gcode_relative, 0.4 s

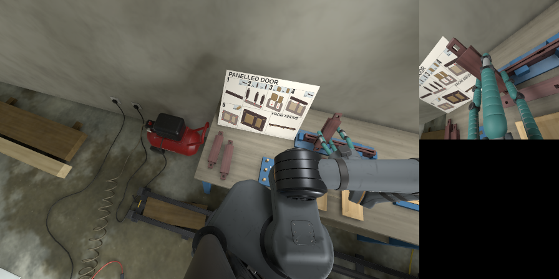R 568 -34 1002, 81 40 -43, 45 -89 1, 64. Base. Camera -11 202 1720, 33 23 -91, 57 -82 0

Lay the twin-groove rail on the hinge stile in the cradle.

G91 G1 X59.8 Y-90.5 Z0.8 A7.9 B-15.9 C-5.3 S50.0
